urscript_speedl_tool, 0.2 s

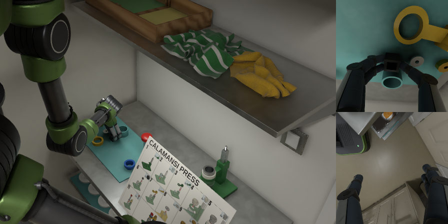R 243 974 394, 0 100 0, 100 0 7, 126, tips 0 -75 146, 12 74 147, -12 74 147. L -214 1055 1234, 14 98 11, -63 0 78, 27, tips 0 22 145, 12 -22 146, -12 -22 146. Base. Camera 1088, 2 59 80, 100 -4 0

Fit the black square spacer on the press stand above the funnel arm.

speedl(in_tool([0.000, 0.000, 0.000, 0.00, 0.00, 0.00]), a=5) # right
rq_move(0) # right
set_thumb([0.000, 0.000, 0.000]) # right
set_index([0.000, 0.000, 0.000]) # right
set_middle([0.000, 0.000, 0.000]) # right
speedl(in_tool([-0.007, 0.000, -0.034, 0.00, 0.00, 0.00]), a=5) # left
rq_move(231) # left
set_thumb([0.000, 0.000, 0.000]) # left
set_index([0.000, 0.005, -0.001]) # left
set_middle([0.000, 0.005, -0.001]) # left
set_base([0.000, 0.000, 0.00])
